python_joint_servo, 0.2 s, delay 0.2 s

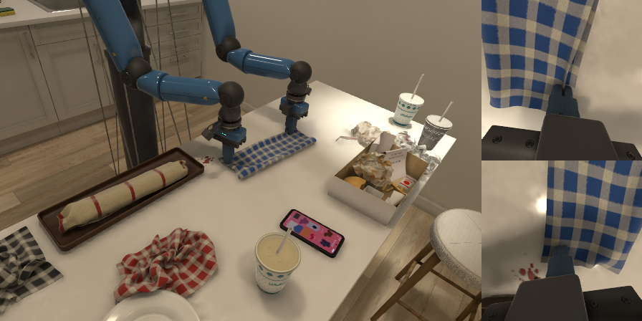R joints -19 18 82 0 -98 -81, 525 -64 935, 4 1 -100, 99 17 4, 0. L joints 3 18 81 0 -97 -100, 557 235 934, 4 -1 -100, -99 12 -4, 3. Torso joints 809. Base. Camera 1043 -650 1560, -49 61 -63, 73 67 9
right.servo_j([-0.329, 0.308, 1.438, -0.003, -1.711, -1.409])
right.gripper.move(0.000)
left.servo_j([0.045, 0.322, 1.413, 0.007, -1.694, -1.740])
left.gripper.move(0.003)
torso.move(0.809)
base.move(0.000, 0.000, 0.000)

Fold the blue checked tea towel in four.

right.servo_j([-0.329, 0.309, 1.429, -0.006, -1.705, -1.409])
right.gripper.move(0.003)
left.servo_j([0.045, 0.320, 1.411, 0.008, -1.692, -1.740])
left.gripper.move(0.020)
